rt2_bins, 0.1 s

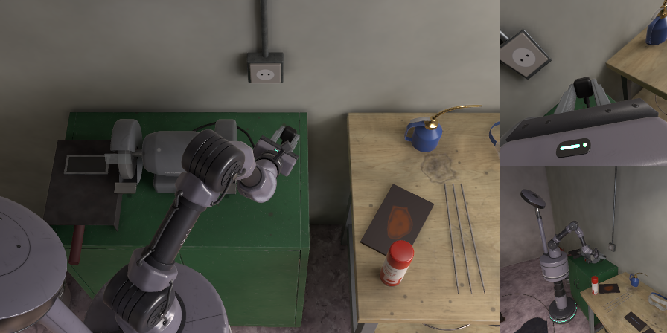R 461 -434 183, 72 -48 -50, -64 -73 -22, 35. Camera -443 -192 1763, 47 -7 -88, -22 -98 -4

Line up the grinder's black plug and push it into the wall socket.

0 134 131 133 119 120 136 252
